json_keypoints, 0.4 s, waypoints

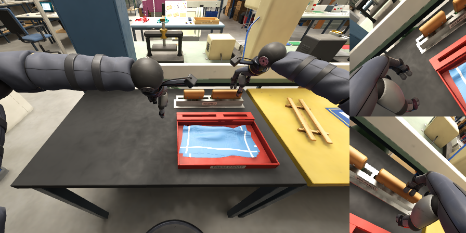R 669 -289 141, -1 0 -100, 100 1 -1, 48, tips 15 15 125, 24 78 126, 6 79 125, -10 40 66, -21 39 60. L 512 46 157, 0 0 -100, -100 0 0, 48, tips 15 -16 124, 24 -78 125, 6 -78 125, -10 -40 66, -21 -39 59. Base. Head 0 45. Camera 132 0 496, 71 0 -71, 0 -100 0
{"right": {"points": [669.9, -289.3, 260.7, 634.6, -289.6, 141.0, 702.6, -289.0, 140.3], "thumb": [15.0, 15.3, 124.7], "index": [23.6, 78.0, 125.7], "middle": [5.9, 78.6, 125.3], "ring": [-10.0, 40.3, 66.1], "little": [-21.1, 39.5, 59.7]}, "left": {"points": [511.7, 46.7, 277.0, 478.2, 46.1, 156.9, 545.9, 46.4, 157.2], "thumb": [14.9, -15.6, 124.2], "index": [24.1, -78.2, 125.4], "middle": [6.5, -78.4, 125.1], "ring": [-9.7, -40.1, 66.1], "little": [-21.4, -38.7, 59.4]}, "base": [0.0, 0.0, 0.000], "head": [0.001, 0.784]}

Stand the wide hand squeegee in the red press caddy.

{"right": {"points": [728.5, -282.7, 247.3, 694.2, -283.2, 127.3, 762.2, -282.8, 127.2], "thumb": [15.1, 15.1, 124.7], "index": [23.6, 78.2, 125.8], "middle": [5.8, 78.7, 125.2], "ring": [-10.1, 40.6, 65.3], "little": [-20.8, 39.5, 59.8]}, "left": {"points": [519.1, 98.8, 283.6, 485.3, 98.5, 163.5, 553.3, 98.8, 163.7], "index": [24.0, -78.4, 125.4], "middle": [6.4, -78.1, 125.1], "ring": [-9.8, -40.2, 66.0], "little": [-20.9, -38.8, 59.1]}, "base": [0.1, 0.0, 0.000], "head": [0.002, 0.786]}
